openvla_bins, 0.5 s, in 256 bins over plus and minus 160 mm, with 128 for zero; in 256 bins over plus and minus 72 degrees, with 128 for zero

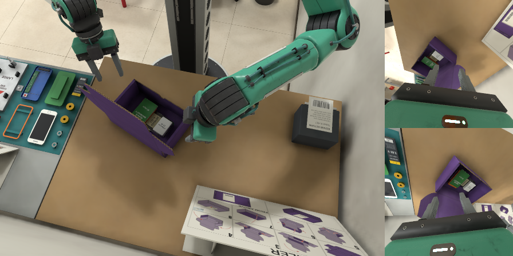R -244 -159 819, 16 67 72, 97 -23 -1, 54. L -4 0 726, -32 25 91, -5 96 -28, 51. Base. Camera 876, -2 -38 -93

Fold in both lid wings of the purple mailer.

84 126 97 117 111 77 119 100 143 104 126 129 170 118 128 128 128
